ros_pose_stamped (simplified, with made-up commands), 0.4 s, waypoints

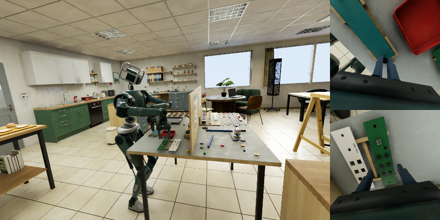R 432 -286 59, 0 0 -100, -100 0 0, 66. L 267 -116 64, 1 1 -100, 67 -74 0, 12. Base. Camera 778 -1339 492, -29 94 -19, 96 28 -7
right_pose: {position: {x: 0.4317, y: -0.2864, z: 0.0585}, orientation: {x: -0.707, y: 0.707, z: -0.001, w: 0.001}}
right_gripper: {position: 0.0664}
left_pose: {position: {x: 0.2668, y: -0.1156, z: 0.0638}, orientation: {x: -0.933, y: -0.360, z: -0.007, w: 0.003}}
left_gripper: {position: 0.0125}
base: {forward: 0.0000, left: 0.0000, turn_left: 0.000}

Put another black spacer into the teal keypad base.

right_pose: {position: {x: 0.4315, y: -0.2867, z: 0.0592}, orientation: {x: -0.708, y: 0.707, z: -0.003, w: 0.001}}
left_pose: {position: {x: 0.2666, y: -0.1156, z: 0.0527}, orientation: {x: -0.931, y: -0.365, z: -0.003, w: 0.001}}
left_gripper: {position: 0.0000}
base: {forward: 0.0000, left: 0.0003, turn_left: 0.000}
